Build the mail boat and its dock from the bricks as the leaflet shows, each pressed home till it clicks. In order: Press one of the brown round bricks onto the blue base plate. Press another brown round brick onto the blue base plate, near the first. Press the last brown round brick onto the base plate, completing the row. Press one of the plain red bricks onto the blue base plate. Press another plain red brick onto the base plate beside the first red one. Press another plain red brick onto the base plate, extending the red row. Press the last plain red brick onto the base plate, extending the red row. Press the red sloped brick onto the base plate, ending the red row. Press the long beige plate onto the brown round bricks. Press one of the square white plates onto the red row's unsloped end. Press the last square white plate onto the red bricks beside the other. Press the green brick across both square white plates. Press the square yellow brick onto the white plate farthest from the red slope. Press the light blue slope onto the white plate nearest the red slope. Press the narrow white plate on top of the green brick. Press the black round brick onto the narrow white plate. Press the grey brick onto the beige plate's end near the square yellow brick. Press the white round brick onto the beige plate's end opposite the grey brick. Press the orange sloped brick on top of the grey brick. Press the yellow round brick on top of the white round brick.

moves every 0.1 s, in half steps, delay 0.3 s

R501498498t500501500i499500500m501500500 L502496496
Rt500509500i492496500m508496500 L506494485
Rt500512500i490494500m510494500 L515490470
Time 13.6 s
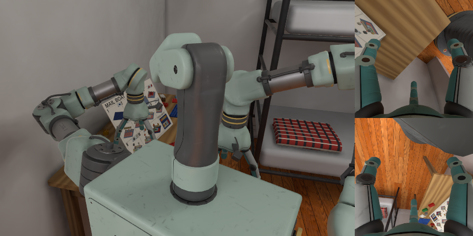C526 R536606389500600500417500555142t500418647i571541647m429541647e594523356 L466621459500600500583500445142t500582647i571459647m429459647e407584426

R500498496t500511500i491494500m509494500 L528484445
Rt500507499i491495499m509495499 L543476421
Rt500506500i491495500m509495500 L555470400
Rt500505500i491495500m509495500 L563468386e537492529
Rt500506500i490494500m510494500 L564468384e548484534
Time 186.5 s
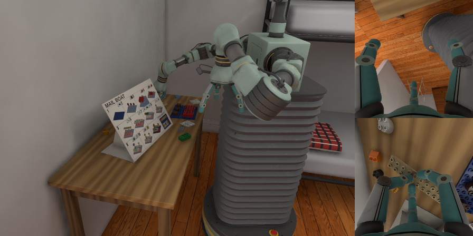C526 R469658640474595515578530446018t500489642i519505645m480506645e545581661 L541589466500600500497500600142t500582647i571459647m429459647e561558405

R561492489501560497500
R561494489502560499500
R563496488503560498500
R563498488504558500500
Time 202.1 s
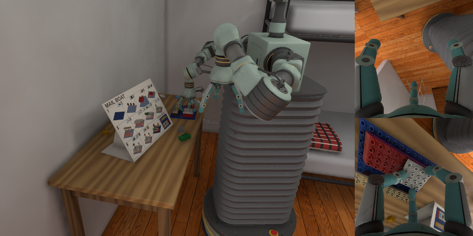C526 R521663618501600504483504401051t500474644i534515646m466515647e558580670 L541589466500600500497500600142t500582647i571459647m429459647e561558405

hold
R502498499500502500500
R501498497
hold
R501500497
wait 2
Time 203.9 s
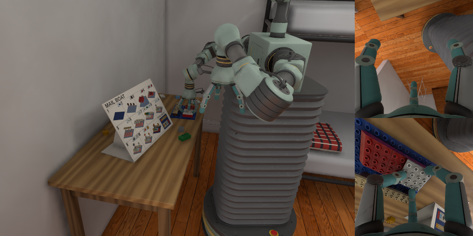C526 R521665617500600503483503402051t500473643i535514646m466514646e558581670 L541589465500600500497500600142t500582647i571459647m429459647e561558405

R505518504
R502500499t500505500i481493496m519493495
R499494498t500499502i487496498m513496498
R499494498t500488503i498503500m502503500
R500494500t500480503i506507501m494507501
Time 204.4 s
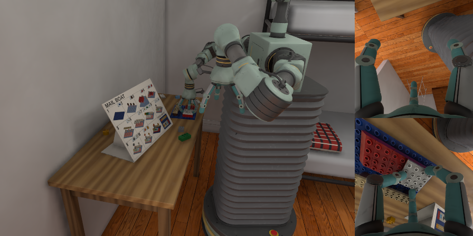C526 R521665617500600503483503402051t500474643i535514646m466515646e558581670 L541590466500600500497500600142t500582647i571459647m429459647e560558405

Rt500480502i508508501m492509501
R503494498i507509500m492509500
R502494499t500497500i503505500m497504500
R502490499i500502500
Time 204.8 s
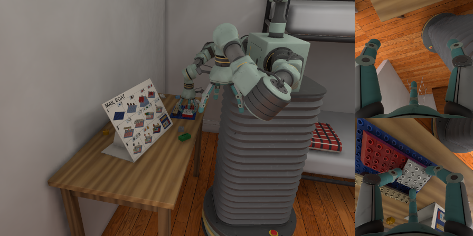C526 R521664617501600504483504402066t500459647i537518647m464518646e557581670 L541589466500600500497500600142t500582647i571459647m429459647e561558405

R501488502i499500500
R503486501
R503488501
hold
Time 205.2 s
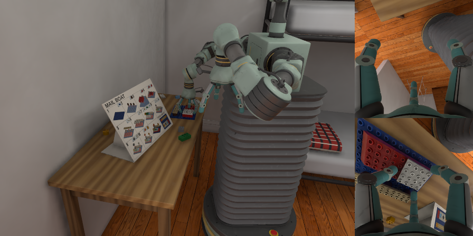C526 R521663617501600503483504402079t500453647i541524647m459524647e558580670 L541589466500600500497500600142t500582647i571459647m429459647e561558405

hold
R500496500
hold
hold
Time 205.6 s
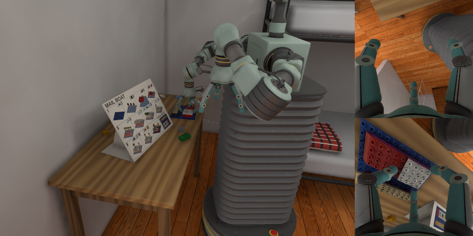C526 R521662617501600503483504402079t500453647i541524647m459524647e558580670 L541589466500600500497500600142t500582647i571459647m429459647e561558405

hold
R504480507498498501500t500497500i502501500m498501500
R507464519498494501500
R514454550498488501500
R523456580500478500500
R532468614500470500500
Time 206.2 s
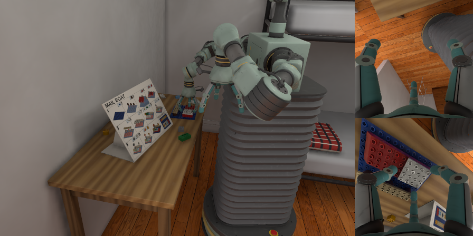C526 R521661618501600503483503402081t500451647i542524647m458524647e558579670 L541589466500600500497500600142t500582647i571459647m429459647e561558405

R538480636501464502500
R541488651501460502500
R542494657501458502500
R540494649501458502500
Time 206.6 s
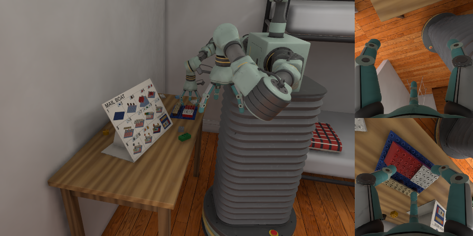C526 R524655630501600503495503400083t500450647i543525647m457525647e567574676 L541589466500600500497500600142t500582647i571459647m429459647e561558405

R539496640501460502500
R534500625503464501500
R529506609503470501500
R524514589502476499500
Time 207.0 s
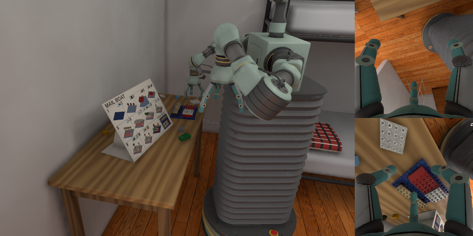C526 R530654654499600503516503401083t500450647i543525647m457525647e585567683 L541589466500600500497500600142t500582647i571459647m429459647e561558405

R518522568500482500500
R514526546500486500500
R509526527
hold
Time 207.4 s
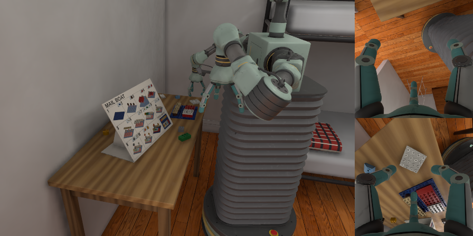C526 R534655671499600503532504405083t500450647i543525647m457525647e595563684 L541589466500600500497500600142t500582647i571459647m429459647e561558405

hold
R502502499
hold
R502498499
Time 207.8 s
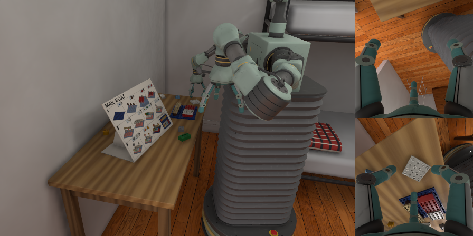C526 R536659676499600503537503407083t500450647i543525647m457525647e595563684 L541589466500600500497500600142t500582647i571459647m429459647e561558405

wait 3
R501496497
hold
hold
R501496497
hold
hold
R502516499
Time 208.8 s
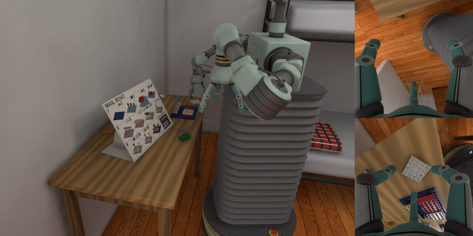C526 R536660676498600503537504407083t500450647i543525647m457525647e595563684 L541589466500600500497500600142t500582647i571459647m429459647e561558405

R503534498500498500500
R503548498
R502550499
R502544499
R502534499
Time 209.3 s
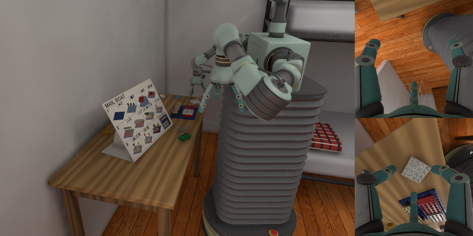C526 R536663675498600503537503407083t500450647i543525647m457525647e594564684 L541589466500600500497500600142t500582647i571459647m429459647e561558405

hold
R503508501
hold
Rt500504500i496498500m504498500
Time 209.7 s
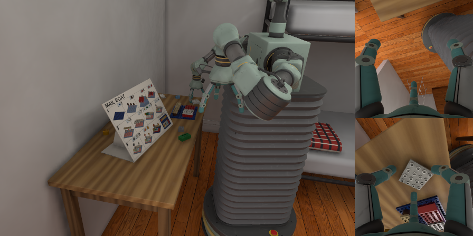C526 R536670675499600503537503407083t500450647i543525647m457525647e591567684 L541589466500600500497500600142t500582647i571459647m429459647e561558405

Rt500512500i490494500m510494500
Rt500512500i490494500m510494500
Rt500512500i489494500m510494500
Rt500513500i500500499m500501500
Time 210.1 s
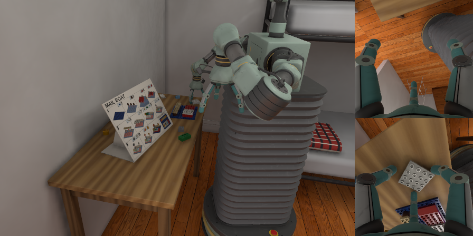C526 R536671676498600503537504407079t500452647i541524647m459524647e591567684 L541589466500600500497500600142t500582647i571459647m429459647e561558405

Rt500503499i496499499m503499499
Rt500505498i489495498m511495498
Rt500508497i483491496m517491496
R502498499t500511496i479489494m521489494
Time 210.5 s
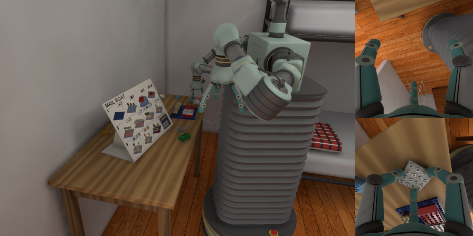C526 R536670676498600503537504407057t500469647i534519647m465519647e591567684 L541589466500600500497500600142t500582647i571459647m429459647e561558405

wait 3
R502494499
R502488499
R501474497
R499456491503502501500
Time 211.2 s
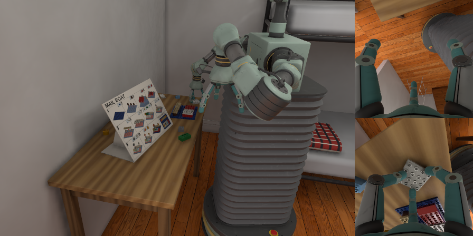C526 R536670675499600503537503407051t500474644i534515647m466516647e591567684 L541589466500600500497500600142t500582647i571459647m429459647e561558405

R493434474501510502500
R488420449501520502500
R476426411500534500500
R468442382500544500500
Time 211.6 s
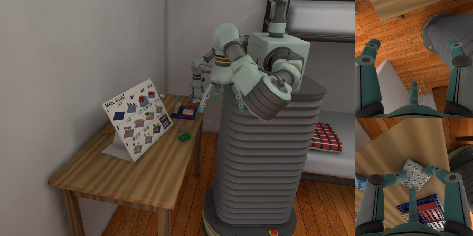C526 R536667675499600504537504407051t500474645i534515647m466515647e592566684 L541589466500600500497500600142t500582647i571459647m429459647e561558405

R462464364500550500500
R462480364500552500500e414528482
R465494374500550500500e412530479
R470502389500544500500
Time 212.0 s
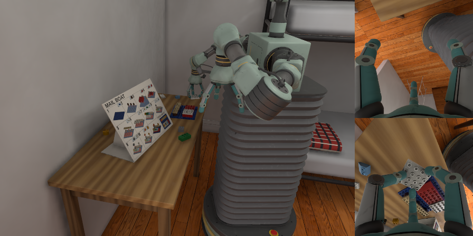C526 R532656662499600504520504402051t500474644i534515647m466515647e592565684 L541589466500600500497500600142t500582647i571459647m429459647e561558405

R477514409500536500500
R482522429500528500500
R490526452498518501500
R495526473
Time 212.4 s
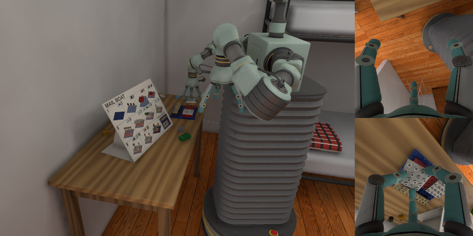C526 R526655642500600505494505400051t500474644i534515647m466515647e579569681 L541589466500600500497500600142t500582647i571459647m429459647e561558405

R499520487498506501500
R500512496
hold
hold
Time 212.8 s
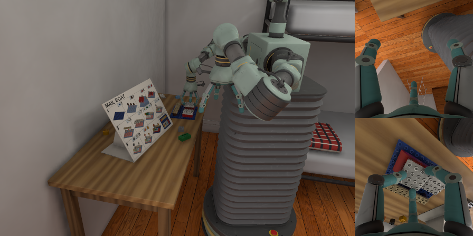C526 R524659635500600504484504401051t500474644i534515647m466515647e571573678 L541589466500600500497500600142t500582647i571459647m429459647e561558405

R502500499
hold
hold
hold
hold
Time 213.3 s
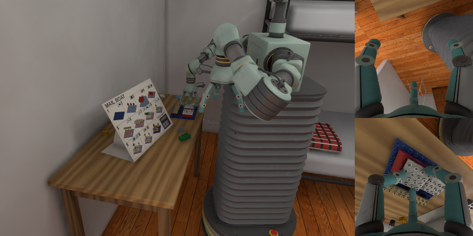C526 R524661634500600504483504402051t500474644i534515647m466515647e570574677 L541589466500600500497500600142t500582647i571459647m429459647e561558405

hold
hold
R503498501
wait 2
R501502497
R500506493499500498500
R499508491
R501508495
R501506497
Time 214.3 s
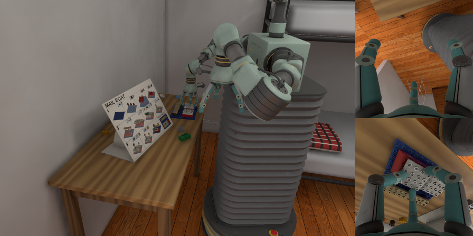C526 R524661634500600504483504402051t500474644i534515647m466515647e570574677 L541589466500600500497500600142t500582647i571459647m429459647e561558405

R502504499
hold
hold
hold
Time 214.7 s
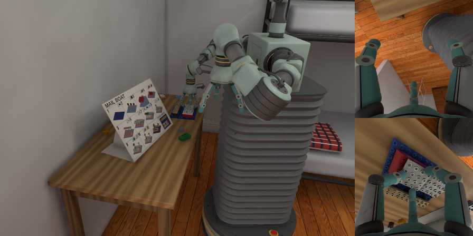C526 R524663633501600503483503402051t500474644i534515647m466515647e569575677 L541589466500600500497500600142t500582647i571459647m429459647e561558405

hold
hold
R502498496
R501498495
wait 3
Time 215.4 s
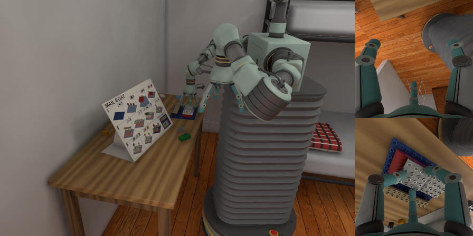C526 R524663633501600503483503402051t500473645i534515647m466515647e569576677 L541589466500600500497500600142t500582647i571459647m429459647e561558405

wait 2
R503510501
R507520503
R509532504
R510540505
R511546507
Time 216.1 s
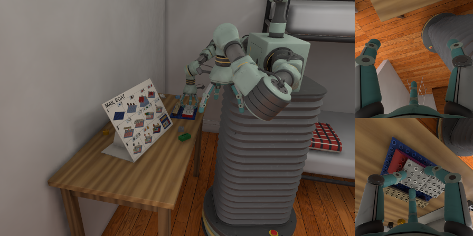C526 R524663633501600503483503402051t500474644i534514647m466515647e569576676 L541589466500600500497500600142t500582647i571459647m429459647e561558405

R512550509
hold
hold
hold
